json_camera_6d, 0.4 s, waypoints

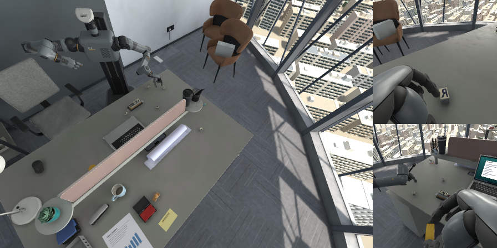R -887 -491 1320, 5 -12 99, 89 46 1, 11, tips 17 27 123, 25 65 125, 6 45 64, -14 43 57. L -295 -418 1717, 11 81 57, -78 43 -46, 29, tips 17 -15 124, 26 -77 125, 6 -43 75, -13 -40 66. Base. Camera 1358, 10 -50 -86
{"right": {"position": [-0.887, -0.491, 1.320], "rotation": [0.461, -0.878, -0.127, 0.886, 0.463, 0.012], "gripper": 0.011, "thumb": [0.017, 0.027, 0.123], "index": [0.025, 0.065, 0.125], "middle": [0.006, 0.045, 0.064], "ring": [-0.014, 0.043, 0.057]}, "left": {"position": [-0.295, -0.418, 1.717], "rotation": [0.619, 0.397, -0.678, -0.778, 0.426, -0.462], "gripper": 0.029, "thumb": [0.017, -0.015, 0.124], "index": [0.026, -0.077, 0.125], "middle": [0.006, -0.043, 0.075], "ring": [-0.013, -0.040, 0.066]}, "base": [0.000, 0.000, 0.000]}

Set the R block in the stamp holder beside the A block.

{"right": {"position": [-0.887, -0.491, 1.320], "rotation": [0.461, -0.878, -0.128, 0.886, 0.463, 0.012], "gripper": 0.000, "thumb": [0.020, 0.043, 0.119], "index": [0.024, 0.049, 0.120], "middle": [0.006, 0.045, 0.064], "ring": [-0.013, 0.043, 0.057]}, "left": {"position": [-0.276, -0.434, 1.731], "rotation": [0.692, 0.354, -0.630, -0.706, 0.514, -0.487], "gripper": 0.029, "thumb": [0.017, -0.015, 0.123], "index": [0.026, -0.077, 0.125], "middle": [0.006, -0.043, 0.075], "ring": [-0.013, -0.040, 0.066]}, "base": [0.000, 0.000, 0.000]}
